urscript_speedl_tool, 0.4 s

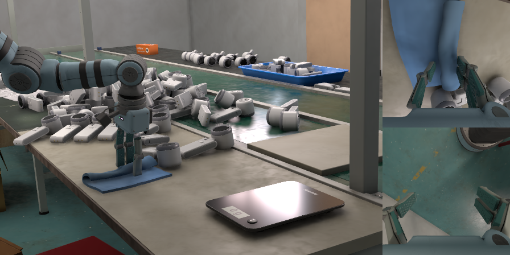R -345 298 507, 0 100 0, 29 0 96, 120. L -166 386 1307, -11 98 16, -55 -19 81, 48. Camera 1163, -1 23 97, 100 6 0

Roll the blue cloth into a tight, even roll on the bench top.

speedl(in_tool([0.000, 0.000, 0.000, 0.00, 0.00, 0.00]), a=5) # right
rq_move(0) # right
speedl(in_tool([-0.011, 0.016, -0.031, 0.18, 0.00, -0.02]), a=5) # left
rq_move(123) # left
